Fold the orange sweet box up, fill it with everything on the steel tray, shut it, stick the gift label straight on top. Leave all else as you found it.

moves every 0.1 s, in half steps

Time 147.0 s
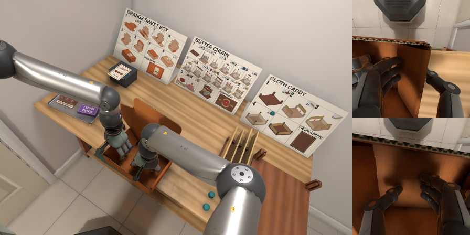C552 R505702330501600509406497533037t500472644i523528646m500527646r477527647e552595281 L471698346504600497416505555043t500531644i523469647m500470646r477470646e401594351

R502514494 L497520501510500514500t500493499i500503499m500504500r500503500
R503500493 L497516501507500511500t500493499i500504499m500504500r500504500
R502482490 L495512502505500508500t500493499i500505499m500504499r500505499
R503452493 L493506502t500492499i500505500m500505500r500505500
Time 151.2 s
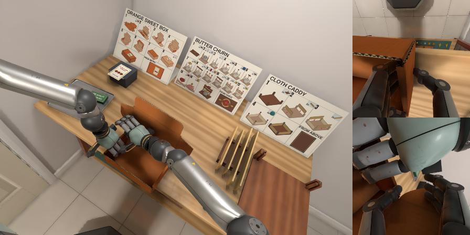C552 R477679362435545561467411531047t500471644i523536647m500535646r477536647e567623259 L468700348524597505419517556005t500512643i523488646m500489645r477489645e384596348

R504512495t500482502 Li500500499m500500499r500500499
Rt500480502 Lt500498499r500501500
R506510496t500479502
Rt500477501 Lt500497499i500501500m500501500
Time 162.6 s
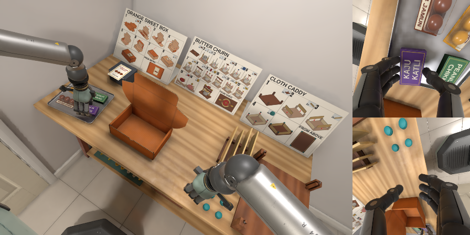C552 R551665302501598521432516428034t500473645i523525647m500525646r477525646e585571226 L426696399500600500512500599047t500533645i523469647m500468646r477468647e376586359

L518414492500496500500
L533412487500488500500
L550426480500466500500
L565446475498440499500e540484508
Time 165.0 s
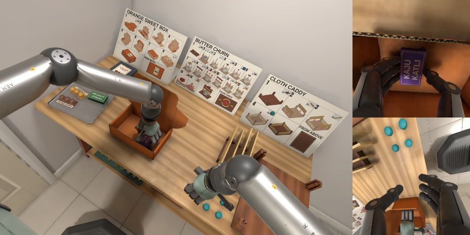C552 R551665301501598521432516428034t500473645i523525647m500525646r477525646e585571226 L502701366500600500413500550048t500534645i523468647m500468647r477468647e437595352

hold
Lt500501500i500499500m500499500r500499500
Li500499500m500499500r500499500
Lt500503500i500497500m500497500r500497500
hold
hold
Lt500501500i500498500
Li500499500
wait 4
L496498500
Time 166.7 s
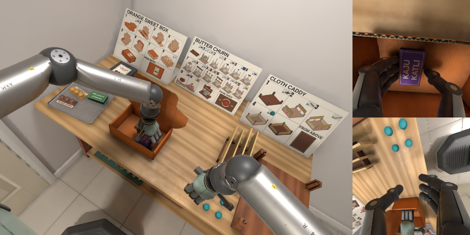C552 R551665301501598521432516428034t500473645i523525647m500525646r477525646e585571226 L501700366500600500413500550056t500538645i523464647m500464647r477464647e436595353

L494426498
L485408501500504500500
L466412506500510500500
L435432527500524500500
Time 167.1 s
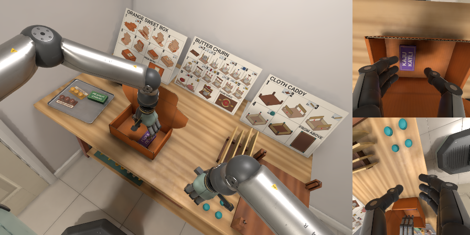C552 R551665301500598521432515428034t500473645i523525647m500525646r477525646e585570226 L497681368501600501417500555056t500538645i523464647m500464647r477464647e430583356

L402460547500536500500
L380478558499544502500e402466521
L373482561499546502500e401468514
L374482562500548500500e401474508
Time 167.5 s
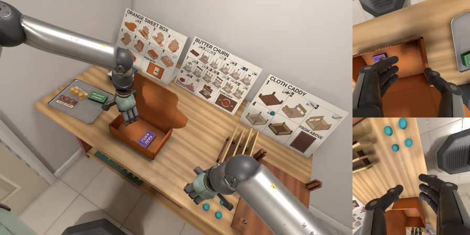C552 R551665302501598521432516428034t500473645i523525647m500525646r477525646e585571226 L471676381500600501439500579056t500538645i523464647m500464647r477464647e409575360

L376484563500548500500t500501500i500499500m500499500e408478502
L384490572500552500500e430482498
L397494583500556500500t500502500i500498500m500498500r500499500e450492496
L414500600500564500500r500498500e478512501
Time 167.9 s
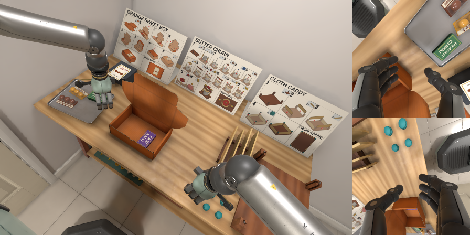C552 R551665301501598521432516428034t500473645i523525647m500525646r477525646e585571226 L447675398501600500475500597058t500538645i523463647m500463647r477464647e391571360

L425506611502570501500
L429510617502572501500t500503500i500498500m500498500r500497500
L436508609502568501500t500502500i500498500m500498500e553530507
L460502568502544501500e538528506
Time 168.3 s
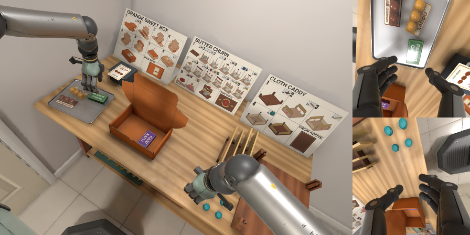C552 R551665302501598521432516428034t500473645i523525647m500525646r477525646e585571226 L432677422500600499525501597061t500540645i523461647m500462647r477461647e395575361

L486500520502516501500
L498496499
hold
L501502498
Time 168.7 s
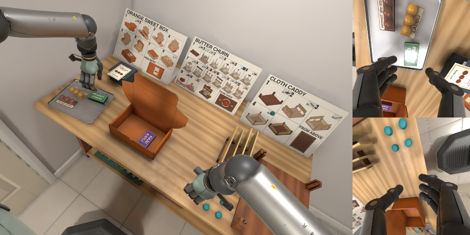C552 R551665301501598521432516428034t500473645i523525647m500525646r477525646e585571226 L432676423500600500528500596062t500541645i523461647m500461646r477461647e397576361

L498538499502502501500e509538503
L494576500500504500500e515572506
L490588498500504500500e518572503
L494580500
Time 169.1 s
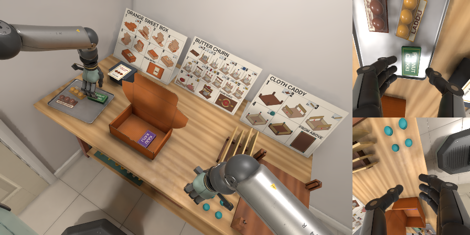C552 R551665302501598521432516428034t500473645i523525647m500525646r477525646e585571226 L431692423500600500531500595062t500541645i523461647m500461646r477461647e399587362

L497560497
L500544496
L501522498
hold
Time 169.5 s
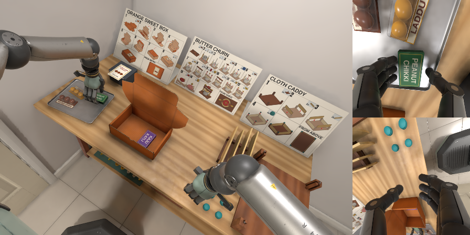C552 R551665302501598521432516428034t500473645i523525647m500525646r477525646e585571226 L431700423500600500531500595062t500541645i523461647m500461646r477461647e402594361

hold
Lt500499500i500501500m500501500r500501500
Lt500495500i500505500m500505500r500505500
Lt500492500i500508500m500508500r500508500
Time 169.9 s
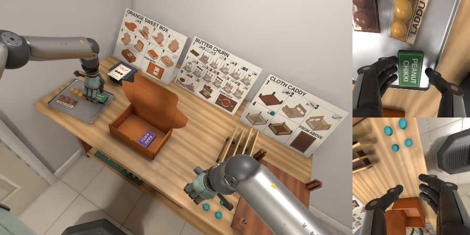C552 R551665302501598521432516428034t500473645i523525647m500525646r477525646e585571226 L431700424500600500531500595058t500539645i523463647m500463647r477463647e402594361

Lt500489500i500511500m500511500r500511500
Lt500497500i500502500m500501500r500501500
Lt500493498i500503499m500503499r500503499
Lt500488497i500505499m500505499r500504499
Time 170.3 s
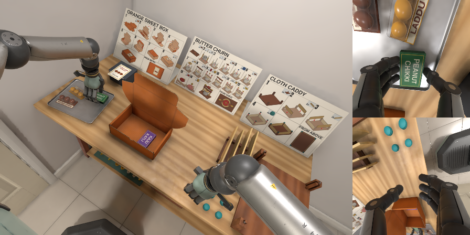C552 R551665302501598521432516428034t500473645i523525647m500525646r477525646e585571226 L431700424500600500531500595049t500534645i523467647m500467646r477467646e402594361

Lt500487497i500506499m500507499r500506499
Lt500487497i500508499m500508499r500508499
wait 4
L500498494
hold
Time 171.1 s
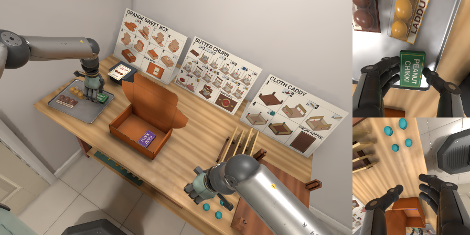C552 R551665302501598521432516428034t500473645i523525647m500525646r477525646e585571226 L431700423500600500531500595047t500533645i523468647m500468646r477468646e401594361

hold
hold
L500468494
L504436489
L513416475500498500500
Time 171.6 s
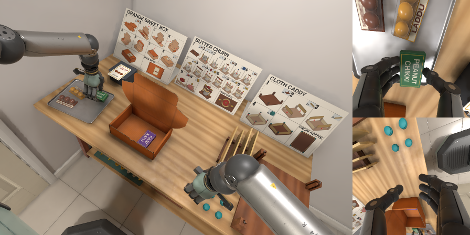C552 R551665302501598521432515428034t500473645i523525647m500525646r477525646e585571226 L431694423500600500531500595047t500533645i523468647m500468646r477468647e398590362

L520414456500490500500
L532426437500468500500
L543444424498444499500
L550464416498422499500
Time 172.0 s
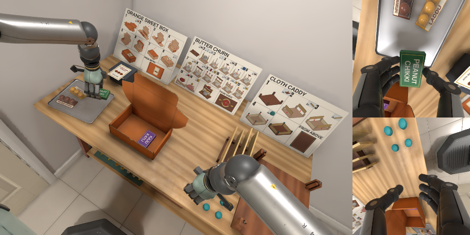C552 R551665301501598521432516428034t500473645i523525647m500525646r477525646e585571226 L438679410500600501508499600047t500533645i523468647m500468646r477468647e388581361

L554474413497410501500e492496499
L558482413497412501500e517480500
L567484418498418499500e532476501
L582490428498434499500e557476502
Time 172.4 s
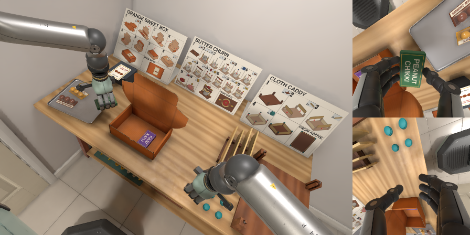C552 R551665302501598521432516428034t500473645i523525647m500525646r477525646e585571226 L452675392500600501446499584047t500533645i523468647m500468646r477468647e389577361

L595498439498448499500e585488502
L608502446498456499500e596504499
L606506450498462499500e598506494
L593514456500468500500e591504489
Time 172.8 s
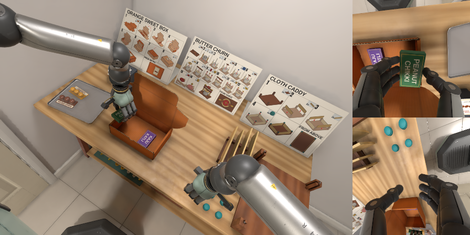C552 R551665302501598521432516428034t500473645i523525647m500525646r477525646e585571226 L474675380500600500421500561047t500533645i523468647m500468646r477468647e408576360

L575526464500474500500e581516488
L544550478501484498500
L519574490501492498500
L501582498
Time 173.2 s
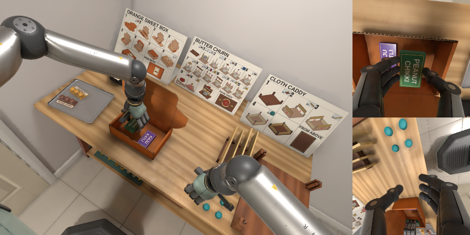C552 R551665301501598521432516428034t500473645i523525647m500525646r477525646e585571226 L486686375500600500413499550047t500533645i523468647m500468646r477468647e420582359

L496578500
L498558499
L498538499t500490498i500506499m500505499r500505499
L496518499t500497500i500502500m500502500r500502500
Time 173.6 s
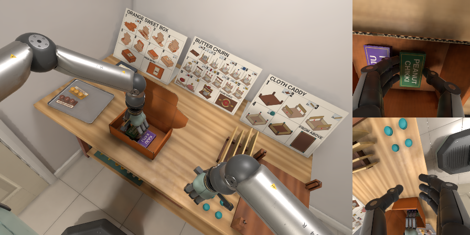C552 R551665302501598521432516428034t500473645i523525647m500525646r477525646e585571226 L486700376500600500413500550047t500533645i523468647m500468646r477468647e423591358

Lt500501500i500499500m500499500r500499500
L498498499
Li500499500m500499500r500499500
Lt500501500i500499500m500499500r500499500
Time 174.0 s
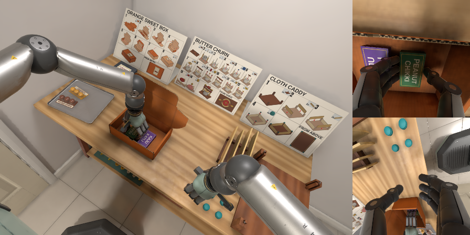C552 R551665301501598521432516428034t500473645i523525647m500525646r477525646e585571226 L486701375500600500413500550051t500535645i523467647m500467647r477467647e423592358

Lt500503500i500497500m500497500r500497500
hold
hold
Lt500501500
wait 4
L496500500
hold
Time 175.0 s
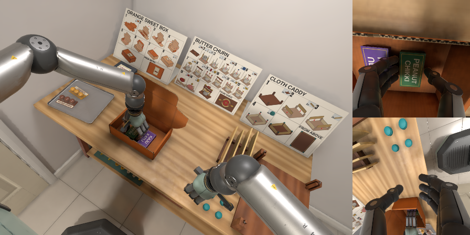C552 R551665301501598521432516428034t500473645i523525647m500525646r477525646e585571226 L485701376500600500413500550056t500537645i523464647m500464647r477464647e423592358

hold
hold
L497462497
L495426496500502500500
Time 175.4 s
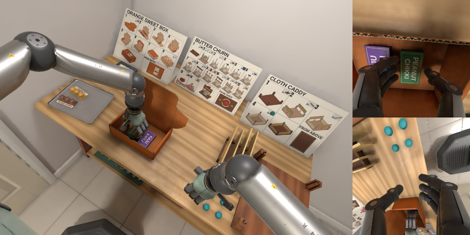C552 R551665302501598521432515428034t500473645i523525647m500525646r477525646e585571226 L485695376500600501413500550056t500537645i523464647m500464647r477464647e422590358

L485406501500508500500
L466410505500516500500
L433428524500534500500
L401456542499554502500
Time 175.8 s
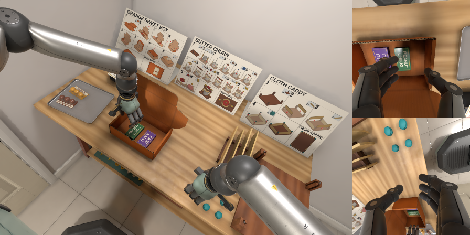C552 R551665301500598521432516428034t500473645i523525647m500525646r477525646e585571226 L475679379500600501425499566056t500537645i523464647m500464647r477464647e411578360

L381470556497564501500e413466504
L376478558498568499500t500499500i500501500e409468498
L370484556500566500500m500501500r500501500e413472493
L371490554502562501500t500498500i500502500m500502500r500502500
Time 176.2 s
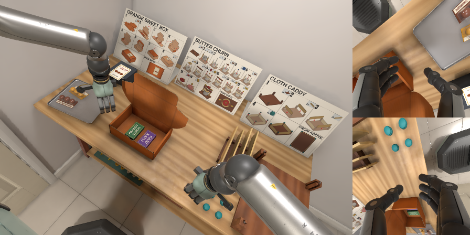C552 R551665302501598521432516428034t500473645i523525647m500525646r477525646e585571226 L448675392500600500465500594055t500537645i523465647m500464647r477464647e390571360

L371498554502556501500t500498500m500501500e417504488
L372502553500552500500t500494499i500503499m500503499r500503499e424512487
L370504552500550500500t500497500i500503500m500503500r500503500e431518485
L372504553502550501500i500502500m500501500r500501500e438518483
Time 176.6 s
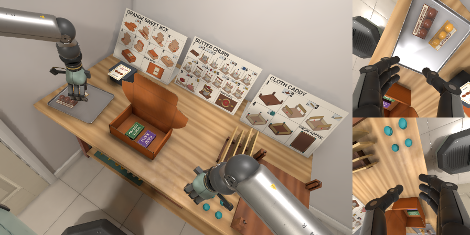C552 R551665302501598521432516428034t500473645i523525647m500525646r477525646e585571226 L420675404501600500504500600049t500533644i523467646m500467646r477467646e372573357

L370506552502550501500t500494499i500504500m500503500r500504500e448520485
L378502546502548501500t500498500i500502500m500502500r500502500e460520487
L424500527502530501500t500498500
L476498508t500493499i500504499m500504499r500504499
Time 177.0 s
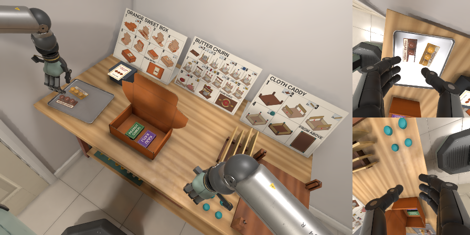C552 R551665302501598521432516428034t500473645i523525647m500525646r477525646e585571226 L399676412501600500531500595044t500531644i523470647m500469646r477469646e362576353

L501496498501502503500t500501500i500501500m500499500r500500501
Lm500501500r500501500
L504502501500502500500t500503501m500500501
L509524527500512500500
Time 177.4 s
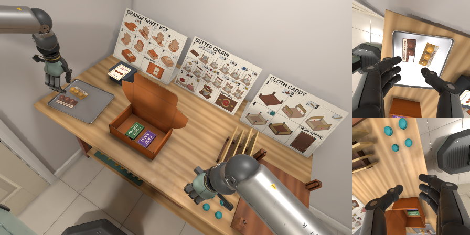C552 R551665302501598521432516428034t500473645i523525647m500525646r477525646e585571226 L399677413500600500533500595043t500531644i523471646m500470646r477471646e362576353

L515548551500524500500e574538532
L520560561502530501500e584558531
L520562556502528501500e590562529
L515558540502520501500
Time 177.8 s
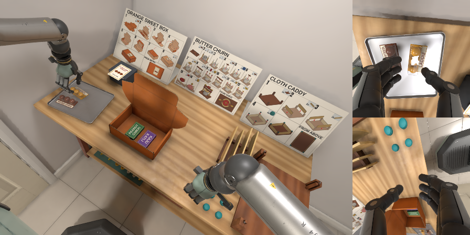C552 R551665302501598520432515428034t500473645i523525647m500525646r477525646e585571226 L403690426500600499551501586043t500531645i523471647m500470647r477471646e379586360

L508552520503510499500
L502544507503504499500
L498532499
L499518497
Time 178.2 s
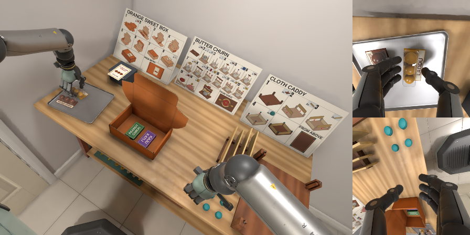C552 R551665302501598521432516428034t500473645i523525647m500525646r477525646e585571226 L404699428500600500554500584043t500531645i523471647m500470647r477471646e387594361

hold
hold
Lt500498500i500502500m500502500r500501500
Lt500495500i500505500m500506500r500505500
Lt500491500i500508500m500509500r500508500
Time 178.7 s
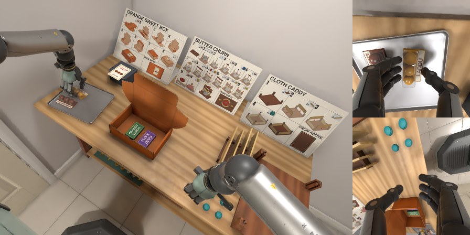C552 R551665302501598521432516428034t500473645i523525647m500525646r477525646e585571226 L404700428500600500554500584040t500530645i523472646m500472647r477472646e387595361

Lt500489500i500510500m500511500r500511500
Lt500498500i500501500m500501500r500501500
Lt500494498i500502499m500503499r500502499
Lt500489496i500504498m500505498r500504498
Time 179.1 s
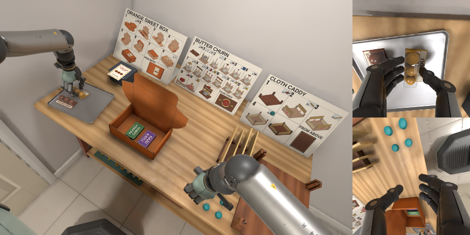C552 R551665302501598521432516428034t500473645i523525647m500525646r477525646e585571226 L404700428500600500554500584030t500525645i523477647m500477647r477477646e387595361

Lt500487495i500506498m500507497r500506498
Li500507499m500508498r500506499
hold
hold
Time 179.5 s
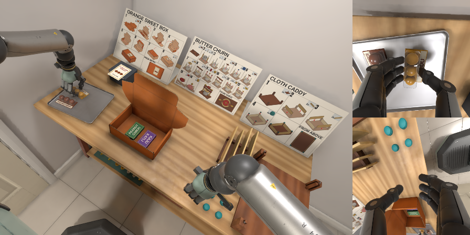C552 R551665302501598521432516428034t500473645i523525647m500525646r477525646e585571226 L404700428500600500554500584027t500523644i523478647m500478647r477478646e387595361

Lt500489497i500507498r500507498
hold
L502498494
hold
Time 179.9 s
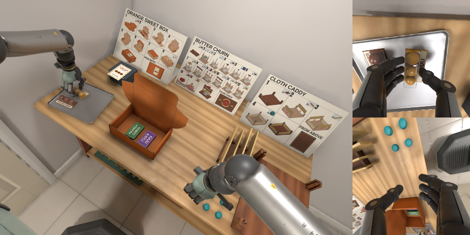C552 R551665302501598521432516428034t500473645i523525647m500525646r477525646e585571226 L404700428500600500554500584027t500523645i523478646m500478647r477478646e387595361

L500496496
hold
hold
L505466493
L514434486
